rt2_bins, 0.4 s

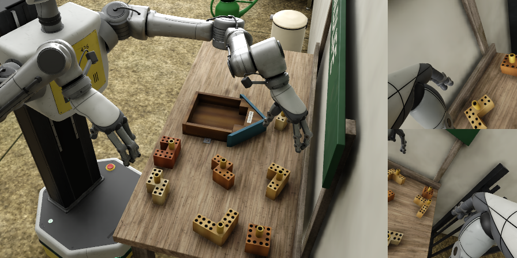R 516 -226 311, 0 0 -100, 100 0 0, 104, tips 9 -10 133, 25 112 135, 7 113 135, -11 113 131. L 784 143 188, -5 -5 -100, -99 15 4, 104, tips 9 10 133, 26 -112 135, 6 -113 135, -11 -44 71. Camera 1049 -650 994, -42 58 -70, 82 58 -1

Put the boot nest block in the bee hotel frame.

0 128 128 128 128 128 128 0 128 128 128 128 128 128 128 128 128 128 128 128 145 108 113 137 124 123 0 128 128 128 128 128 128 128 128 128 128 128 128
